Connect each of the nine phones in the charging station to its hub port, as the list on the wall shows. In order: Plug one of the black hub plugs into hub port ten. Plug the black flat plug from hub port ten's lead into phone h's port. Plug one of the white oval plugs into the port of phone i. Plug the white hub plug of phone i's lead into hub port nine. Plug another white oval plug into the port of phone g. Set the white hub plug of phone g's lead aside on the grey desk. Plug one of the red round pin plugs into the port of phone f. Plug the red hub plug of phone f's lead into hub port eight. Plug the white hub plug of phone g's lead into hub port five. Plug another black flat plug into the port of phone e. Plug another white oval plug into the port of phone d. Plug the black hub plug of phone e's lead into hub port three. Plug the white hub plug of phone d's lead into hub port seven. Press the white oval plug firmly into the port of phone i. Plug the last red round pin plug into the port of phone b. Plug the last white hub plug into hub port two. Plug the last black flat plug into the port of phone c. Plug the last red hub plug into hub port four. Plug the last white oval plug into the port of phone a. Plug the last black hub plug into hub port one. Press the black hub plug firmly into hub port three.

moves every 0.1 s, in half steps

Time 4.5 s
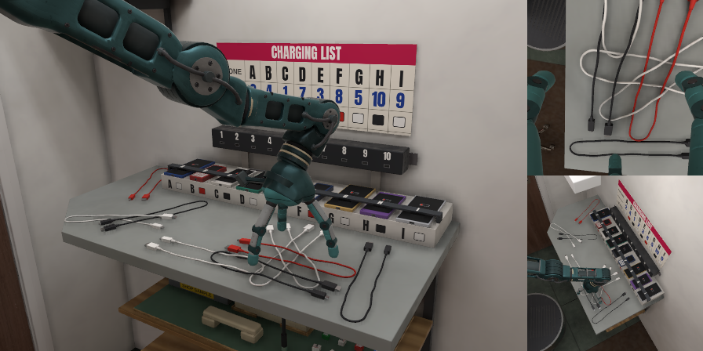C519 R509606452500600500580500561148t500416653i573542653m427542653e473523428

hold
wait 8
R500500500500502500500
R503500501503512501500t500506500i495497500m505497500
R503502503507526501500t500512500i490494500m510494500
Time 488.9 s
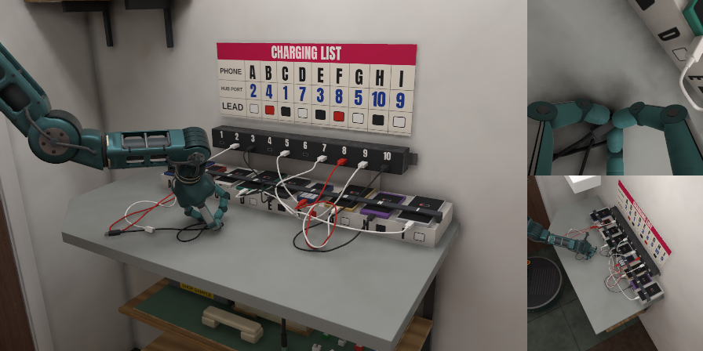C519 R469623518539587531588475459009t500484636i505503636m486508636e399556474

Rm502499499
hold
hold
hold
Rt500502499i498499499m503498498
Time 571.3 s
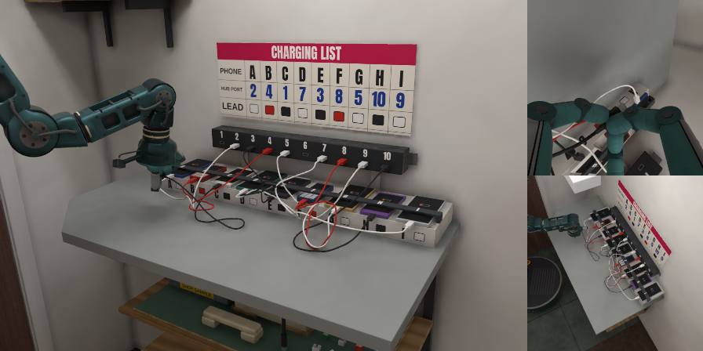C519 R432598539487573567508433574007t500483636i499500631m485509636e386554479

R533472554512552516500
R533470554511552520500
R536468553510552522500
R537468549507550525500
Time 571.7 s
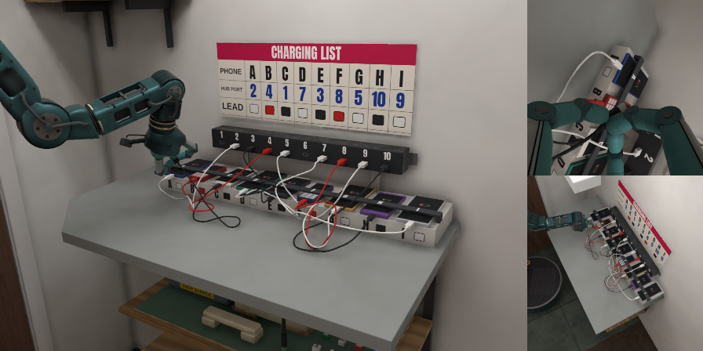C519 R440591551504567574545432558007t500483636i499500631m485509636e391551482

R536468547504550526500
R537470545503550528500t500507496m510495494
R538470543502548531500
R540472544500548530500i500500499
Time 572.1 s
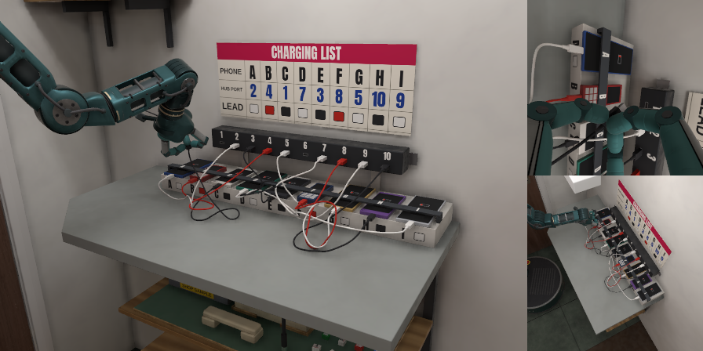C519 R449584561517568571576445535007t500483637i499500631m485509637e398545488

R543476545498548530500t500508494i498499498m512494492
R547482551498550525500t500506496i501500500m509495494
R548488554497550521500t500508495i499500500m511494493
R541494551497546516500t500507495i501500501m510495493
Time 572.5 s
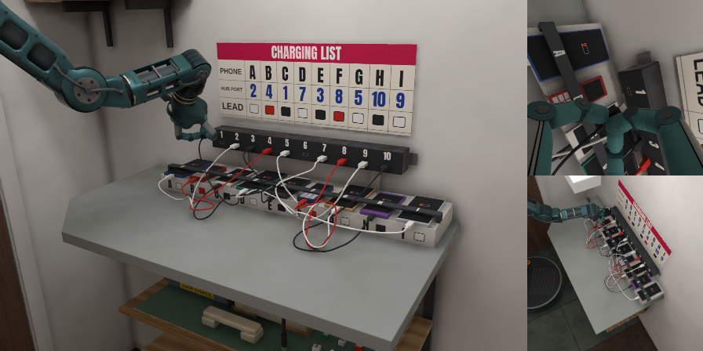C519 R459581572529574561592461504007t500483637i499499630m485509637e406536497

R535496546499540513500t500508494i499499499m512494492
R525498533502530510500t500510493i497498497m513493490
R517500521504522506500t500511492i496497496m515492488
R509500510503512503500t500510493i498499498m514493490
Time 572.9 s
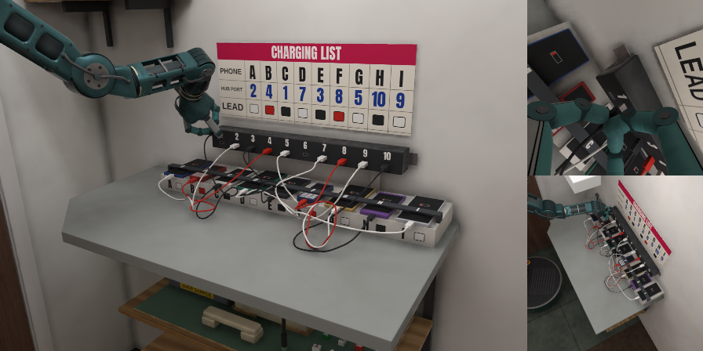C519 R465581578536575555593468484010t500483636i496498627m485509637e409530502

Rt500506496i504502503m509495494
hold
Rm509496494
Rm509496494
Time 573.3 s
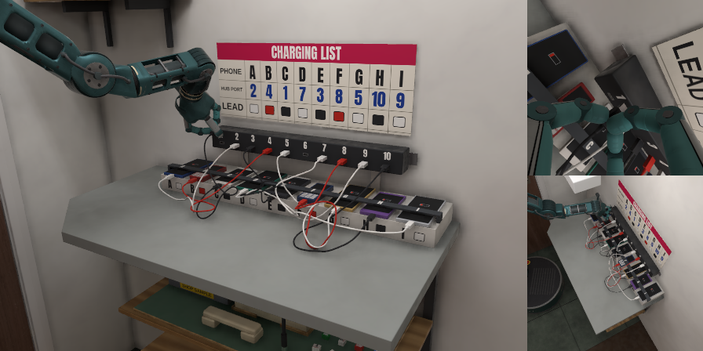C519 R465581579536575555593468483006t500483637i500500631m485509637e409530502

R500510500e498510499
R500526500e500528500
R500540500e500542500
R500542500e500544500
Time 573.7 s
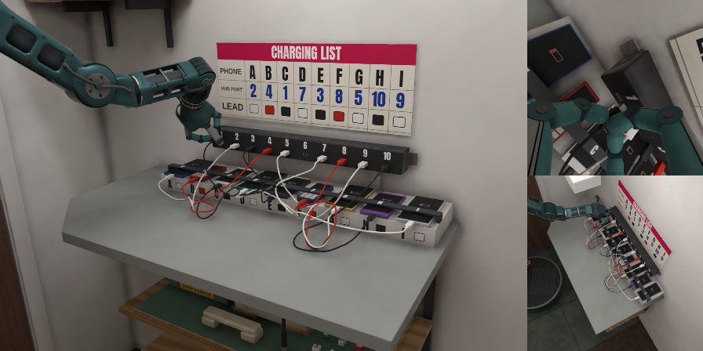C519 R465588578536575555593468483007t500483637i500500631m485509637e409535502

R500534500e500536500
R500520500e500522500
hold
hold
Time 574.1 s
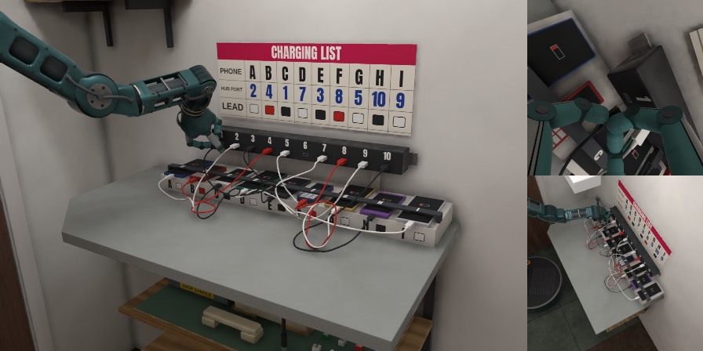C519 R465591579536575555593468483007t500483637i500500631m485509637e409541502

hold
hold
R500502500
R501508507506498496500
R501512512510496493500
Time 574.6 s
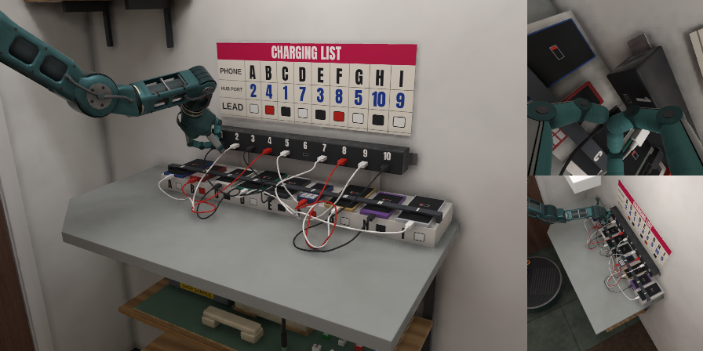C519 R465591579536575556593468483007t500483637i500500631m485509637e409541502

R502510510
R503502508t500508496i498499500m510494494
R504496506
hold
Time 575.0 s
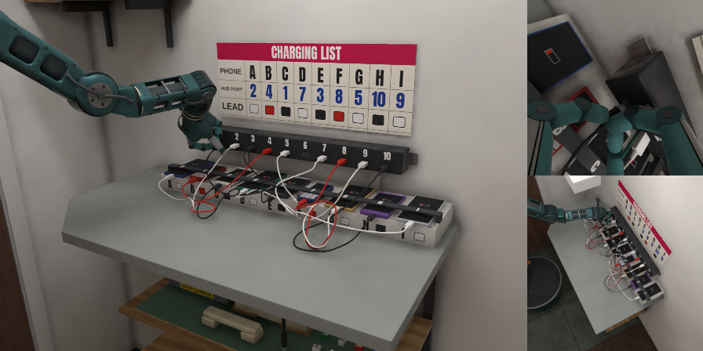C519 R465593581537572559593466484007t500483637i499500631m485509637e409540503

R500500500
R500502500
R501502503
R502500505
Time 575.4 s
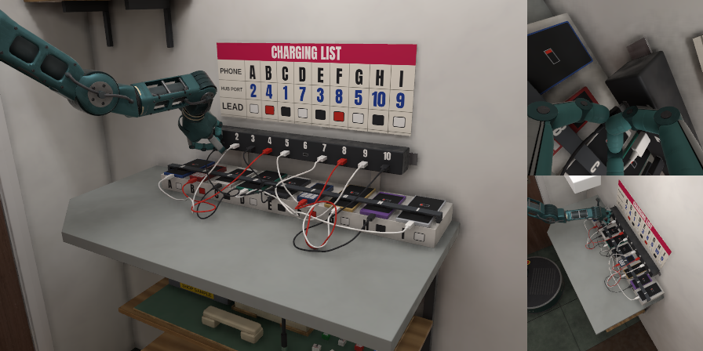C519 R465593581537572559593466484007t500484637i498499631m485509637e410539503

R504498506
R504496506503500499500t500509494i498499499m512493492
R504494506510500493500t500510494i497498498m514492491
R504492506516500489500t500512493i495497497m516491489
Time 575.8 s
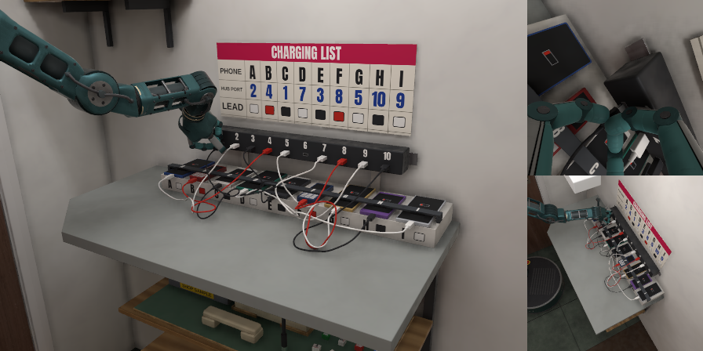C519 R466593582538570561592465483008t500484637i497498630m484509637e409540502

R504490506521500487500t500513491i495497495m517490487
R505488504521500487500t500515490i495497495m520489485
R503492503t500516488i495497495m521488483
Rt500516489i497498498
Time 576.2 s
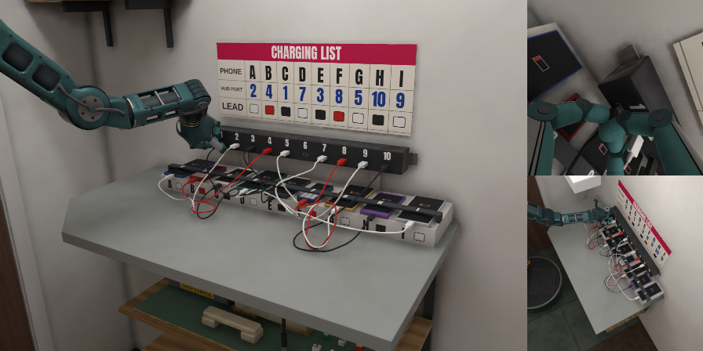C519 R466591582542560568589461479013t500484637i491495625m484509638e405546498

hold
Rt500517489i499500501m522487483
Rt500518488i499499500m523487482
R506494507t500518487i498499499m524486480
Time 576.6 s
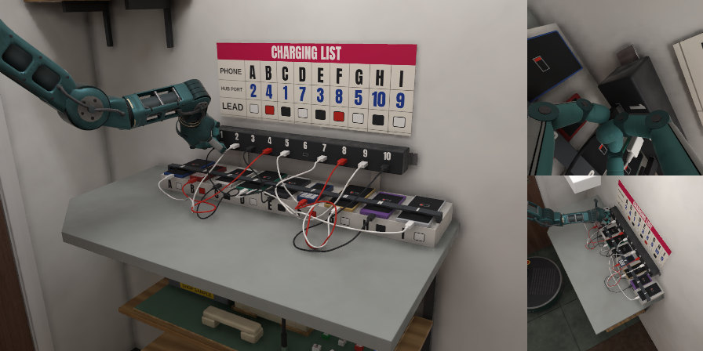C519 R466591582542560568589461479014t500484638i489494625m484509638e405546498

R509492510t500519486i497498498m525486479
R510492513
R511492514
R514492517503500497500
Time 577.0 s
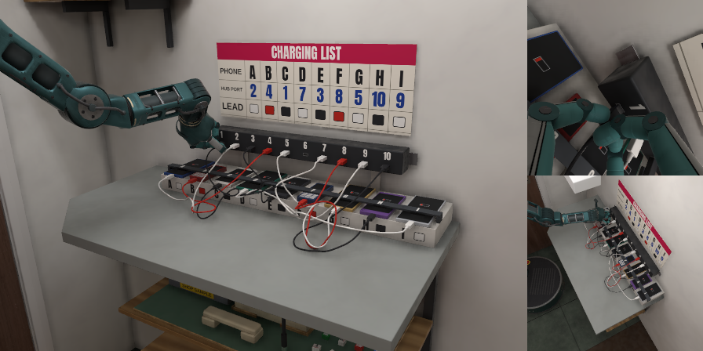C519 R466591582542560568590461479016t500484638i487492623m484509638e406545499

R515492520
R517492521
R515494520
hold
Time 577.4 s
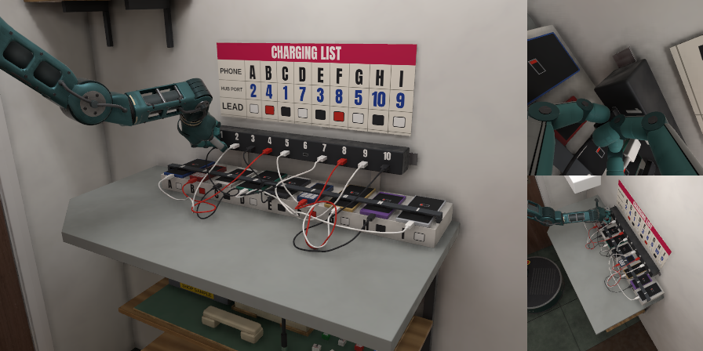C519 R467591583542560568590461479016t500484638i486492623m484509638e407544500

hold
hold
hold
R506498507t500517487i503502502m523487481
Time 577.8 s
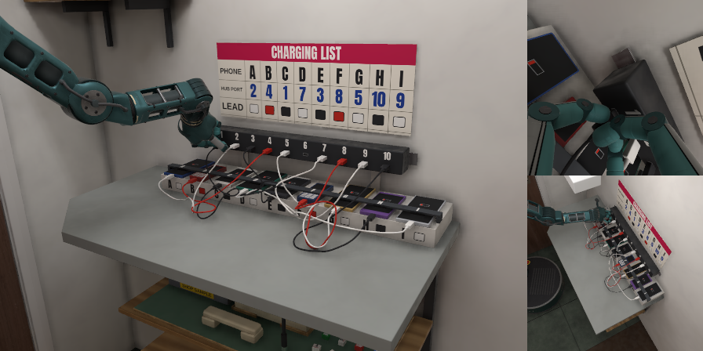C519 R467591584542559568590461479016t500484638i486492623m484509638e407544500

R502500501t500509493i514508509m514492490
R500502500t500500497i523513512m504498496
R498502499t500497498i525515512m499500498
R496502494503500499500t500496499i520511507
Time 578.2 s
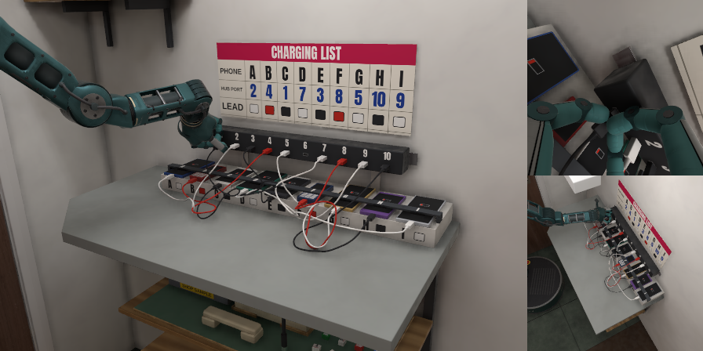C519 R466591583543559569589460478008t500483637i502501630m485509637e406545499

R495500491504500495500t500497499i518510507
R493502490504502495500i516509506m499501499
R492504488504502495500t500501500i512507505m499500500
R491506485504500495500i502501501
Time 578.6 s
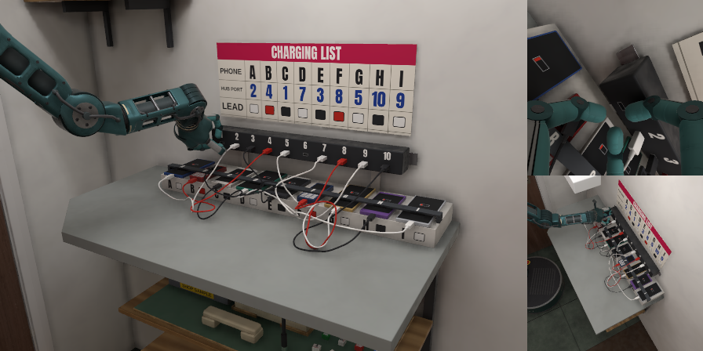C519 R465592581545555570588458477025t500480636i520512637m484509636e402550496

R492504483506500496500i497498499
hold
Ri497498499
hold
